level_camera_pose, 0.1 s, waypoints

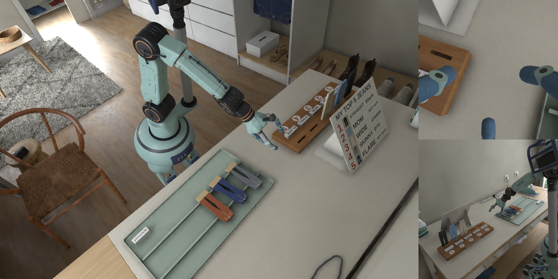R 126 867 745, 59 79 -15, -72 43 -55, 79, tips 0 -48 147, 41 24 147, -41 24 146. Base. Camera 1001, -11 74 66, 99 15 0
R532717436559579485428543445079t500500500i500500500m500500500 B500500500

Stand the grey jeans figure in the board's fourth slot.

R523719429547588488426531440078m499500500 B500499500
